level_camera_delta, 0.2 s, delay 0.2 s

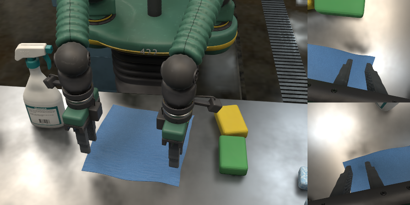R -174 735 645, 0 100 0, 24 0 97, 32. L 47 735 599, 0 100 -1, -24 -1 -97, 32. Base. Camera 786, -1 68 73, 100 1 0

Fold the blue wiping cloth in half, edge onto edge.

R527450568500500501527 L509451572501500500527 B500500500
